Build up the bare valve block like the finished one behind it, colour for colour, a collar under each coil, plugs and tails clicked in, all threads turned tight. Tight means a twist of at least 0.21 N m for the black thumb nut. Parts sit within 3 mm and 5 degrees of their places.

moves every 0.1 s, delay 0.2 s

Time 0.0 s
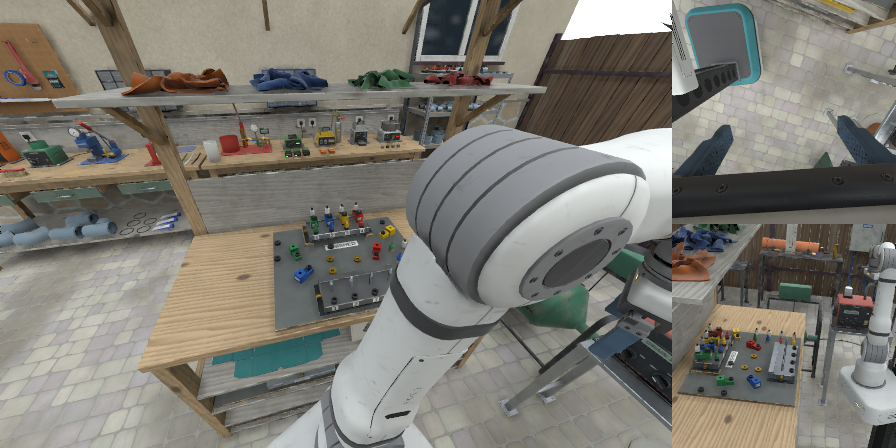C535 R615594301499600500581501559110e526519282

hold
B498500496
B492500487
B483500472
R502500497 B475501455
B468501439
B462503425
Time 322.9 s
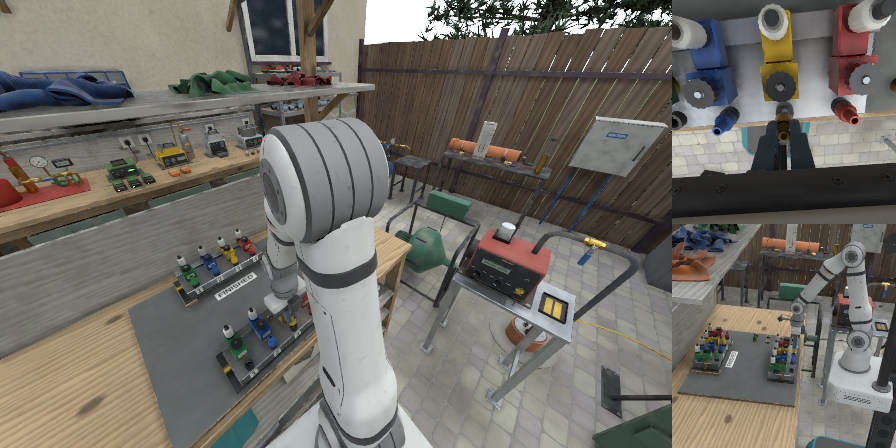C535 R467654345500600500570500572010e496521298

R500511501
R501511500
R501511499
R500510500
R500509500
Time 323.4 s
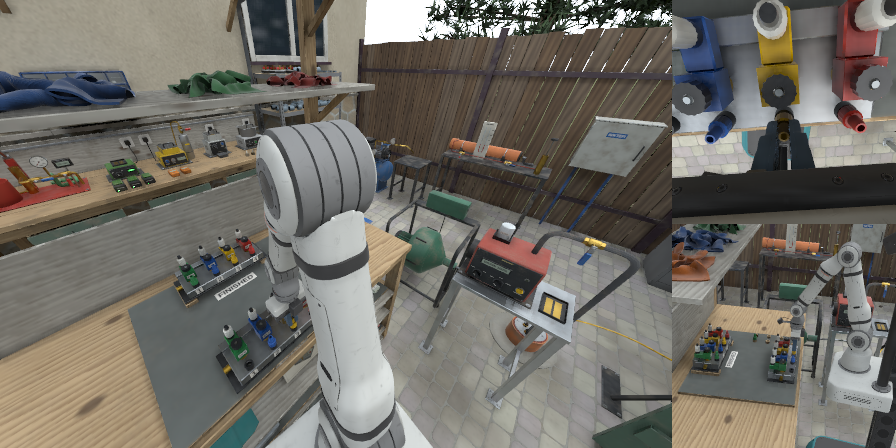C535 R467658345500600500570501572010e494522302

R500511500
R500512500
hold
hold
R500506500
R500502500
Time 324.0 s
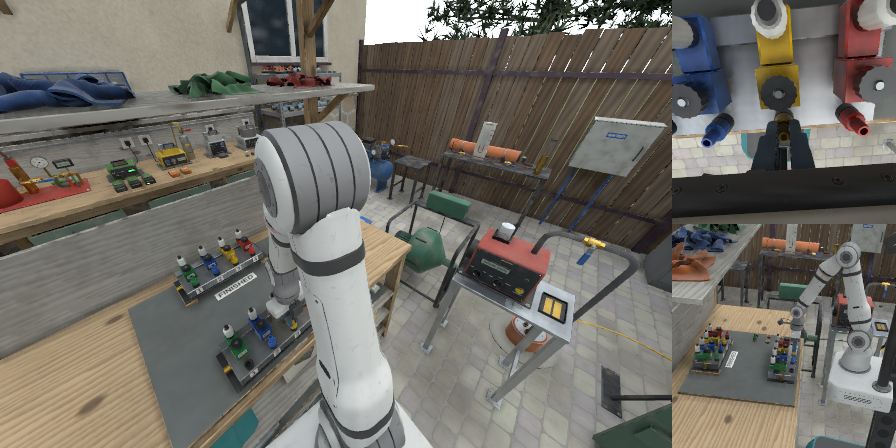C535 R466660346499600500570500572010e492522304

R500500500
R500498500
hold
hold
R500500500500500500500
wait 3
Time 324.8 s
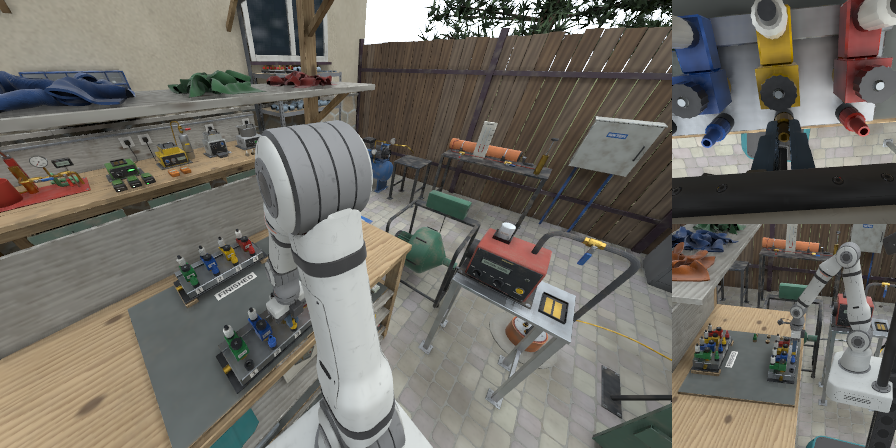C535 R467659346499600500570500572010e493522303

R500500500500500500510
hold
hold
hold
R500499500
R500491500
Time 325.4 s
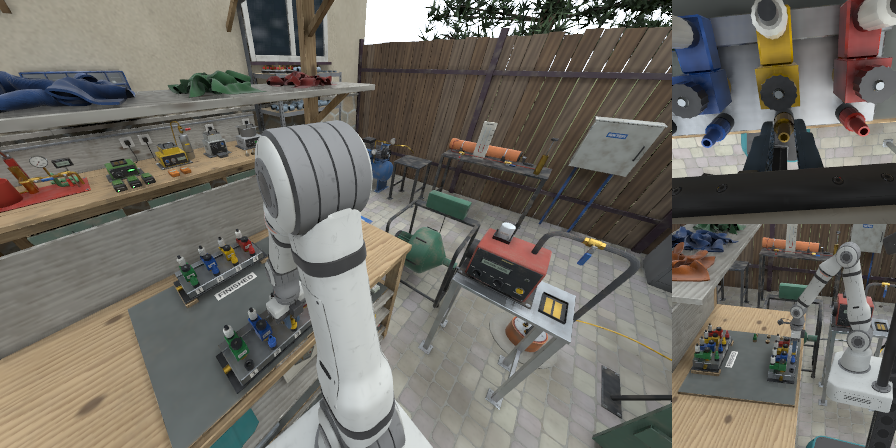C535 R467659346499600500570500572020e493522303

R500482500
R500475502
R499474507499500500508
R497476520
R495479534
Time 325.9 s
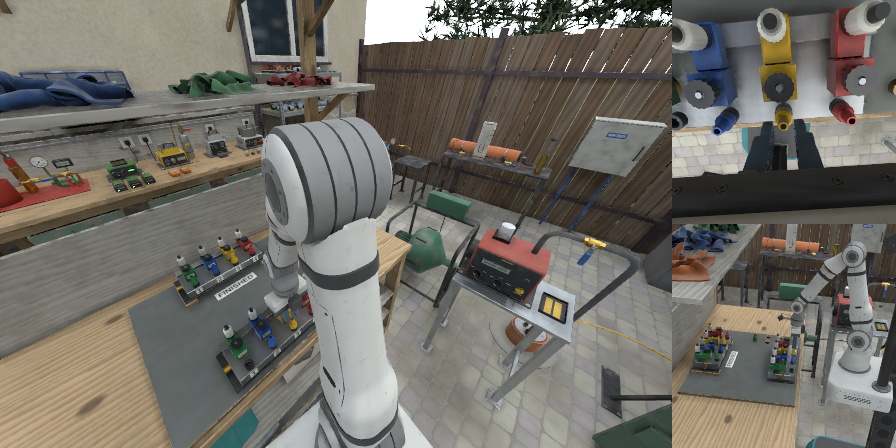C535 R467652346499600500570500572020e496520298

R493484545
R492489551
R491494554501500499500
R491498555
R491501554
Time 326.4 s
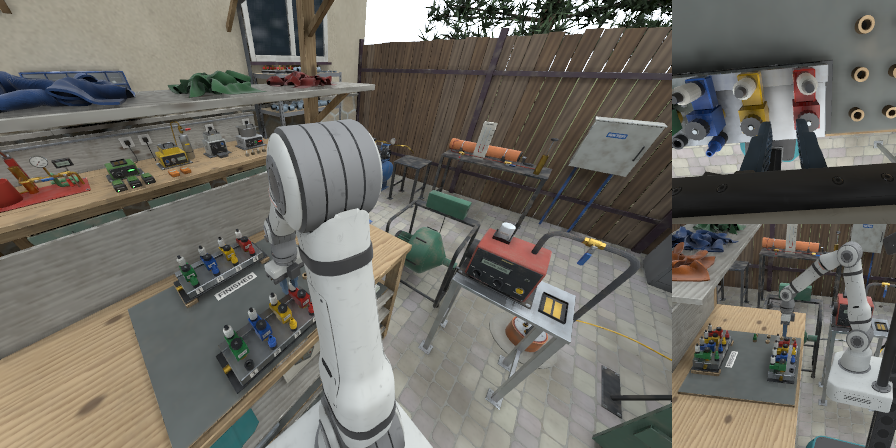C535 R463643367499600499570501572028e496522303

R492504554
R492508554
R491511553
R491515552
R492520550
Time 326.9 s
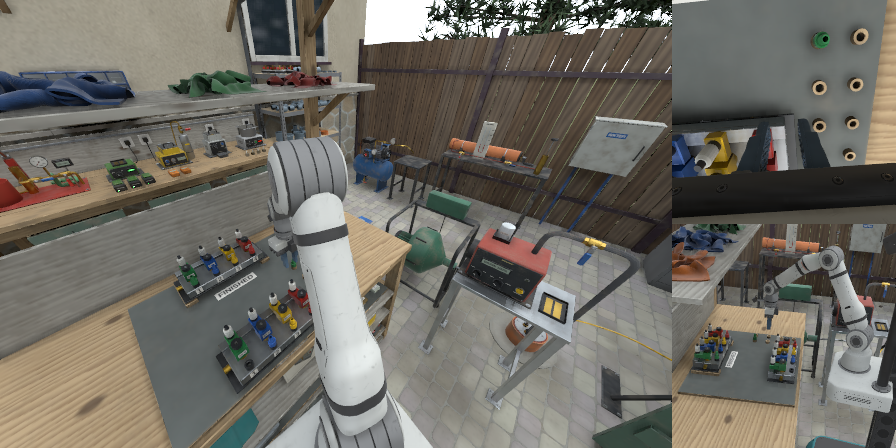C535 R459645395500600499570500572028e489531323

R494526542
R495529533
R496526521
R498520510
R500512503
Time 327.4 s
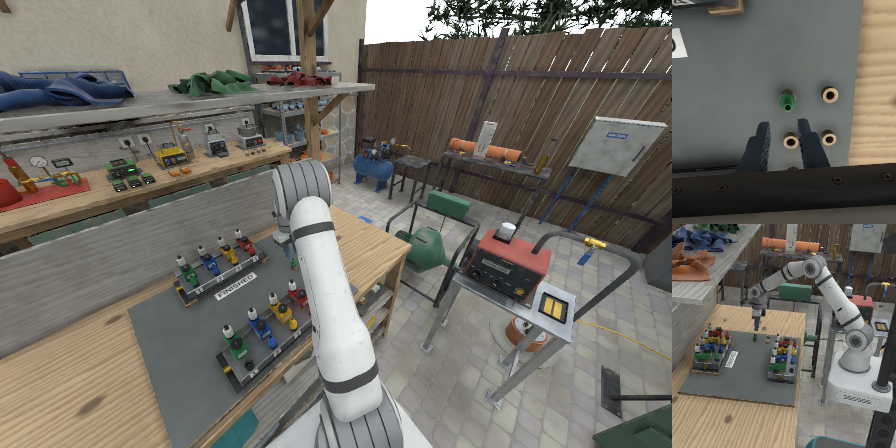C535 R456657417500600499570500572028e484546343

hold
hold
hold
R499507499
R499515499
R500519499
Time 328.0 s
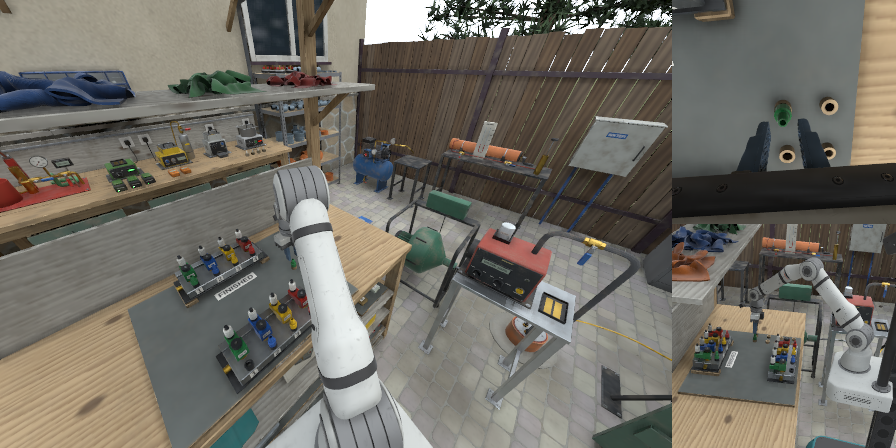C535 R456662419500600500570500572028e482550347

R500516500
R500509500
hold
hold
hold
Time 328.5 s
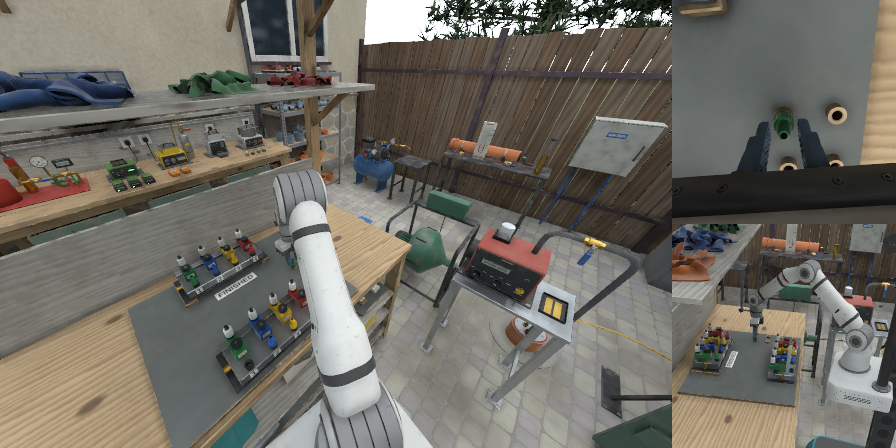C535 R455669418500600500570500572028e481553349

R501499500500500500472
hold
hold
hold
hold
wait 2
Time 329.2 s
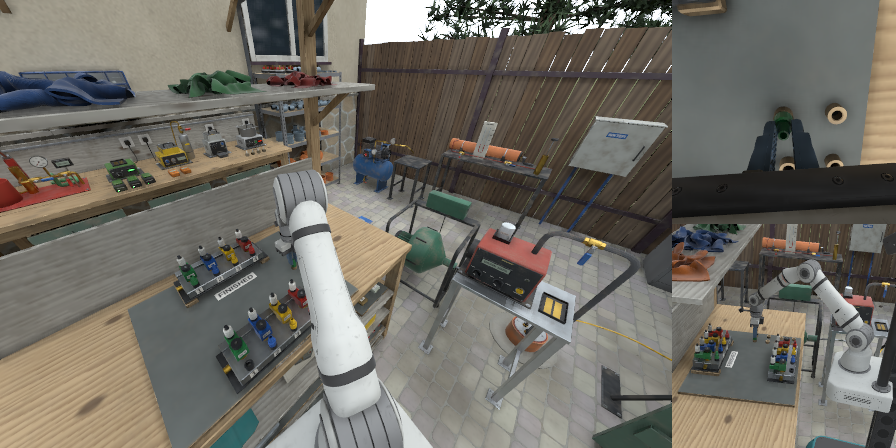C535 R456669418500600500570500572011e482553349

hold
R500495499
R500485499
R499473496
R498463491
R497458479
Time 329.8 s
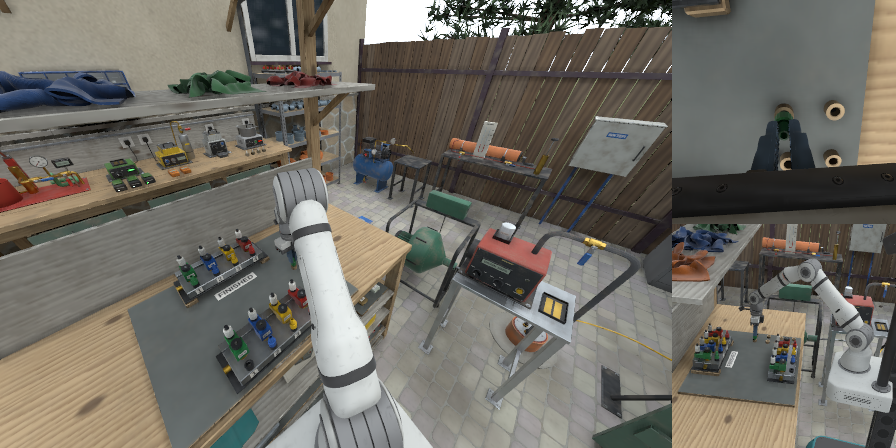C535 R455663418500600500570500572010e482550347

R496459467
R494464456
R493470451
R492476448
R492481446
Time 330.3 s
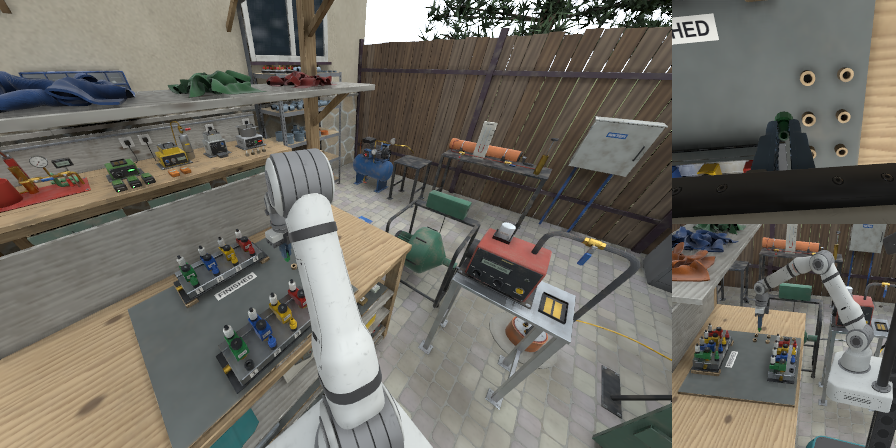C535 R453644400500600501570500572010e485535329

R492485444
R492488443
R492491443
R492493442
R492497442
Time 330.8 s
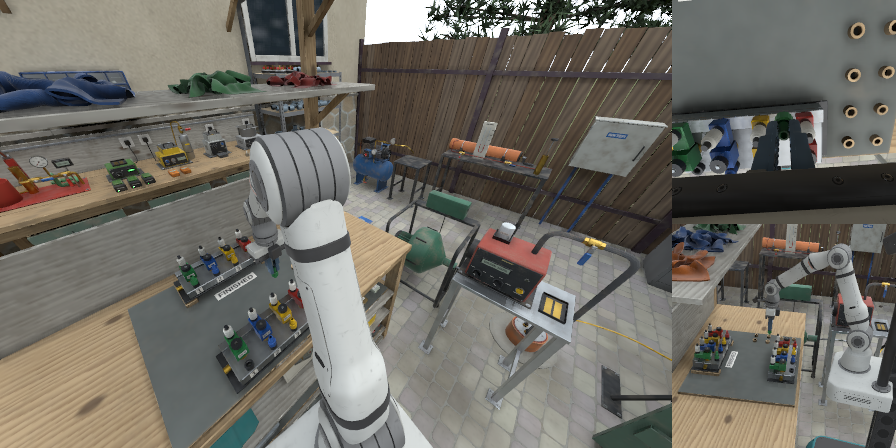C535 R448636372500600501570499572010e490524307

R492500442
R491503443
R491507443499500500500
R492513444
R492519446
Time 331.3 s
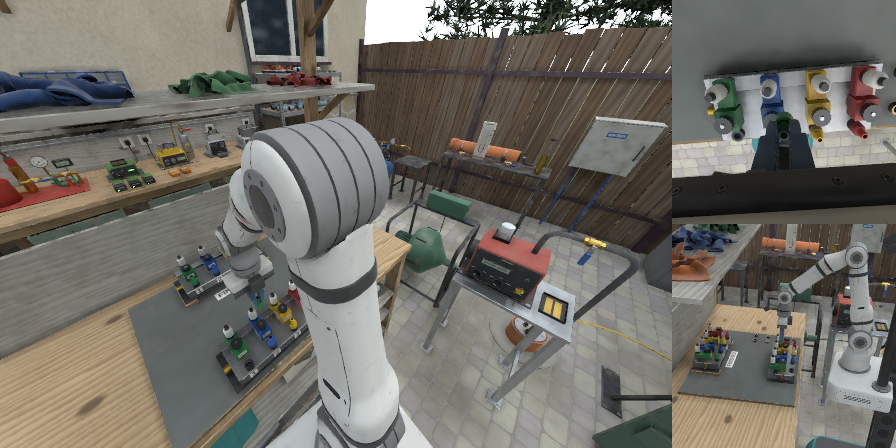C535 R444637342500600501570499572010e495519291

R493525452
R494531462
R495532476
R497527488499500500500
R499516496
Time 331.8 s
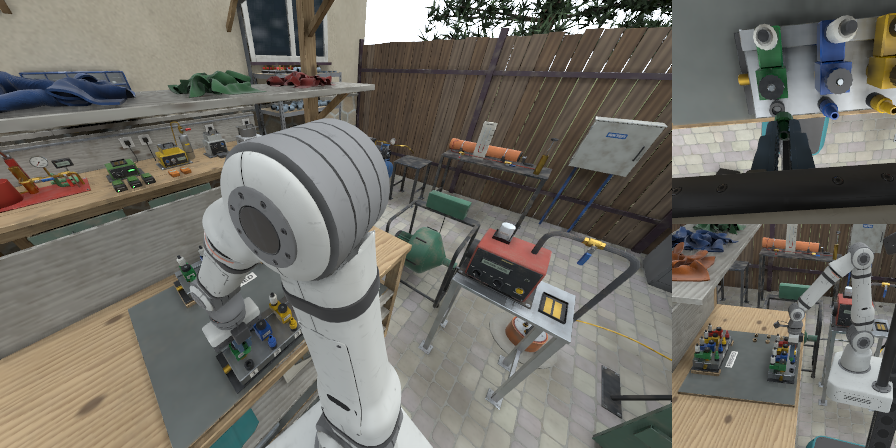C535 R441650320501600500570499572010e491520288

R500507499
hold
R500500500
hold
R500502500
R500506500
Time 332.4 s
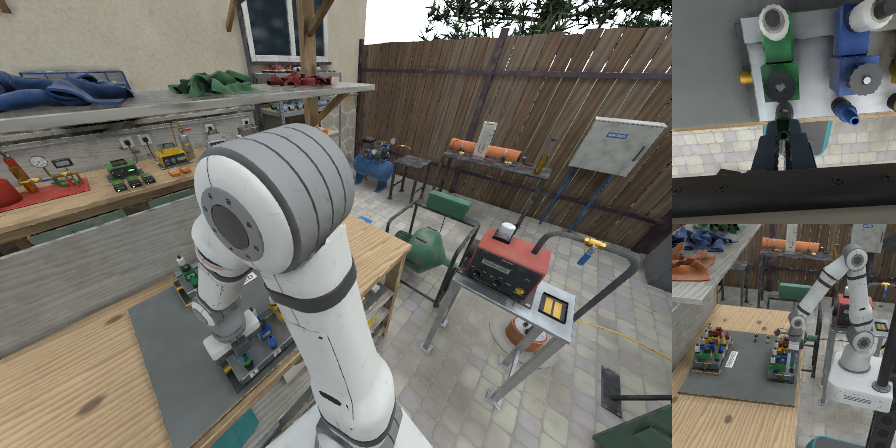C535 R441654319501600500570500572010e488521290

R501509500
R501510500
R500510500
R500511500
R500510500
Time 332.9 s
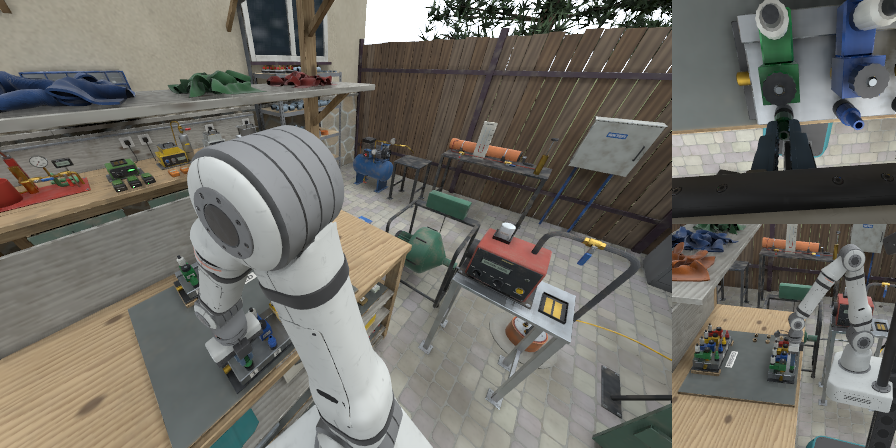C535 R441657319501600500570500572010e485521292

R500511500
R500513500
hold
hold
R500507500
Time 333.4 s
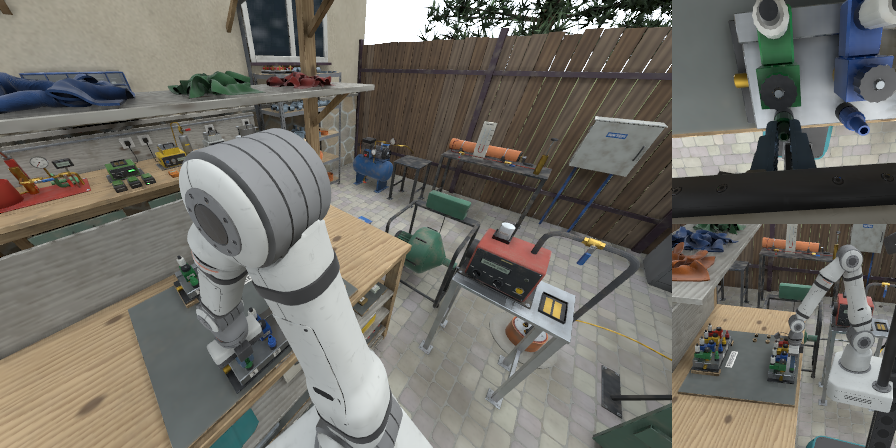C535 R440660319500600500570500572010e482522294

R500503500
R500500500
R500499500
R500498500
hold
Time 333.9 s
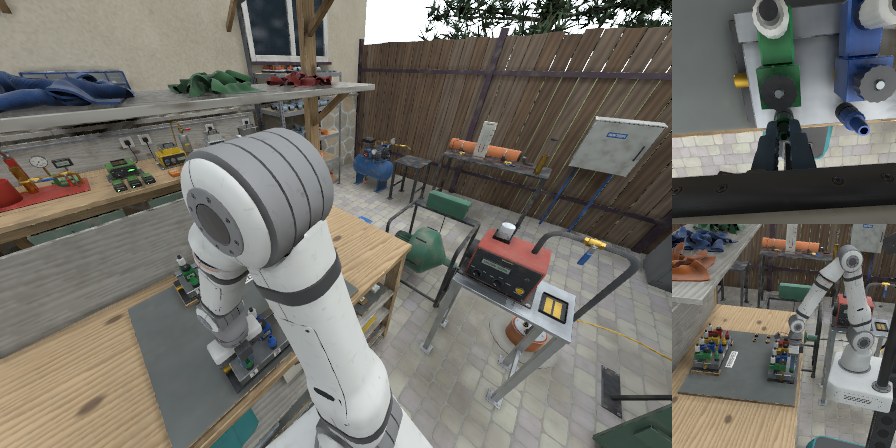C535 R441659319500600500570500572010e484522293

hold
R500500500
hold
hold
hold
R500500500500500500510
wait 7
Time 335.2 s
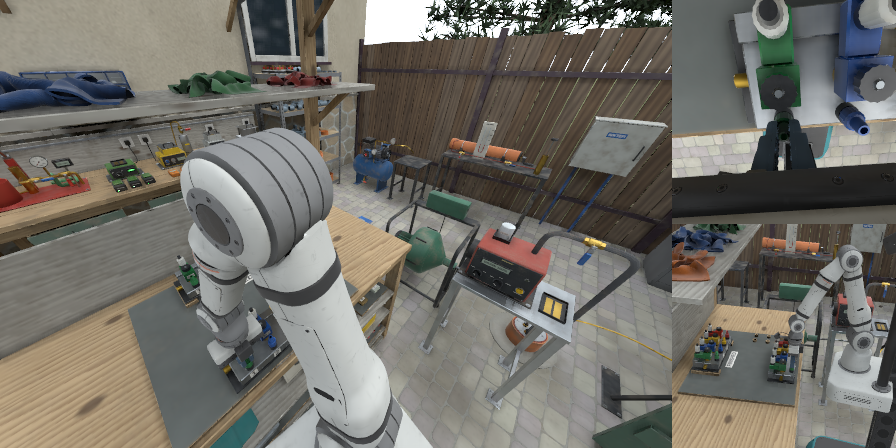C535 R441659319500600500570500572018e483522293

R500496500
R500488500
R501480499
R502476498
R503472497
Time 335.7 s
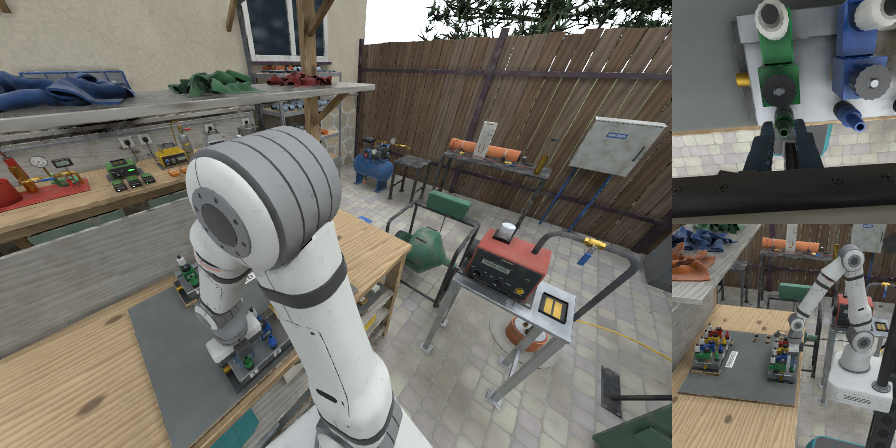C535 R441656319500600500570500572020e485521292

R504465496
R506457495500500500540
R507452493500500500540
R508453492500500500540
R507457493500500500540
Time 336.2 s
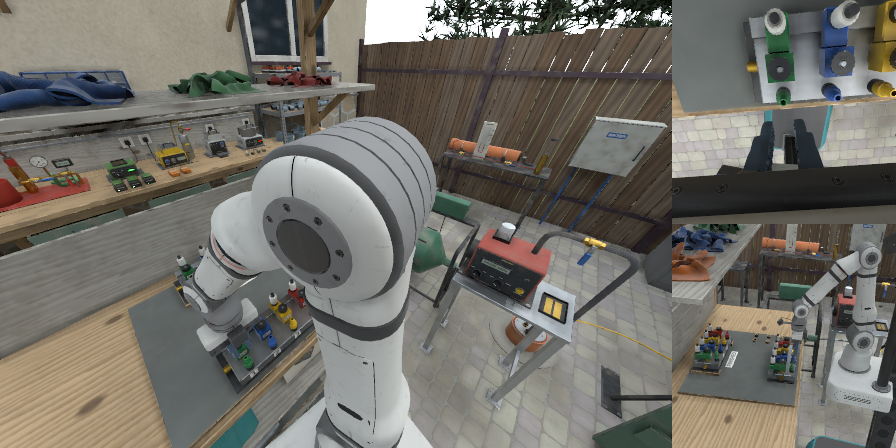C535 R443635316500600500570500572029e505518280

R506464494499500499540
R504475496499500499540
R503486497500500500540
R501495499500500500535
R501499500
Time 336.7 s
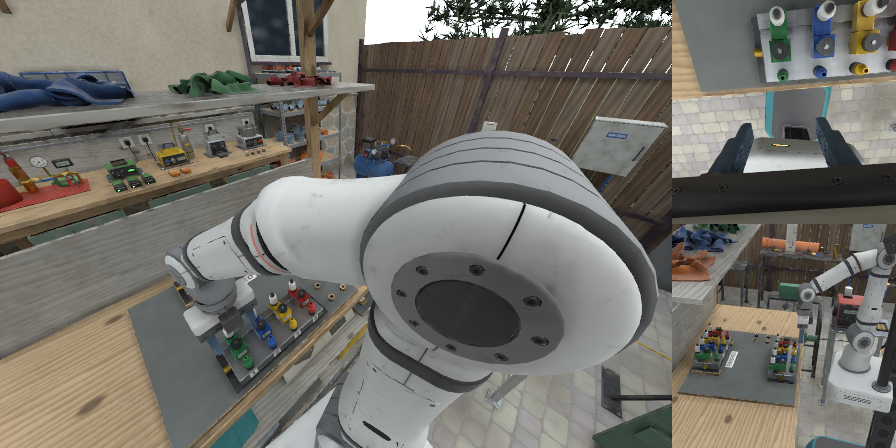C535 R446619314500600500570500572074e518518272

hold
hold
hold
hold
hold
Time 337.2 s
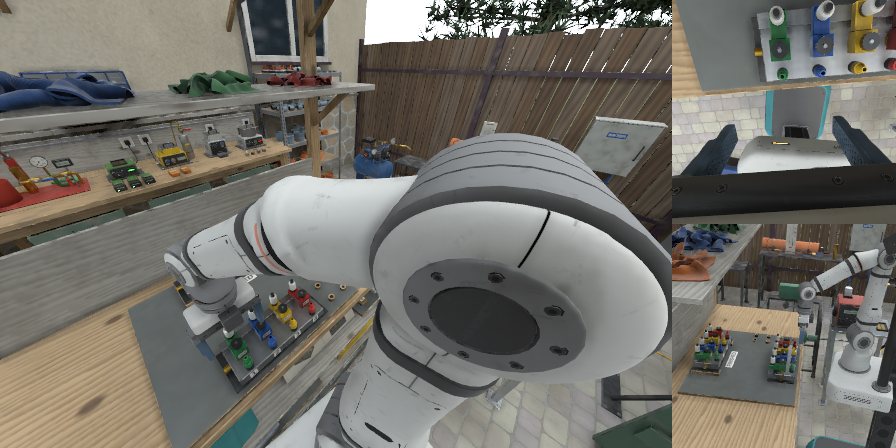C535 R446619314500600500570500572100e518518272

hold
hold
hold
hold
hold
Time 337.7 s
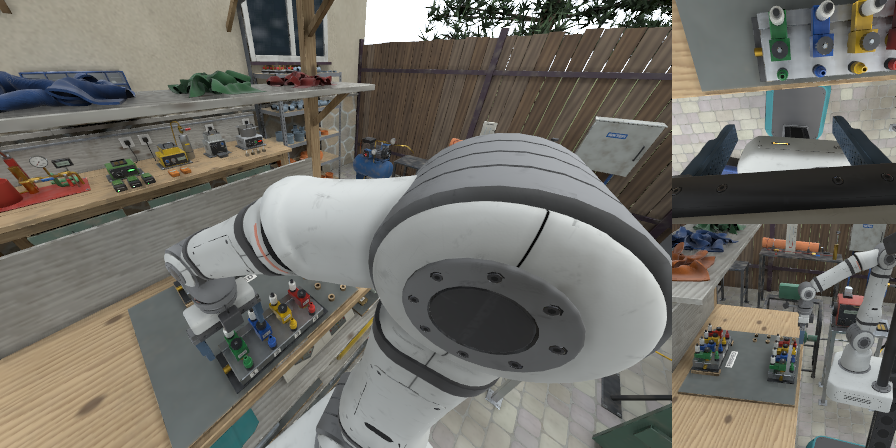C535 R446619314500600500570500572100e518518272

hold
hold
hold
hold
hold
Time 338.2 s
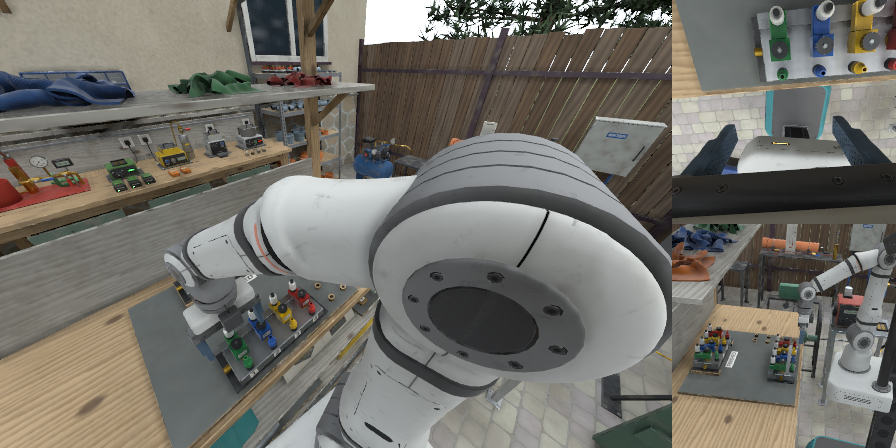C535 R446619314500600500570500572100e518518272

done
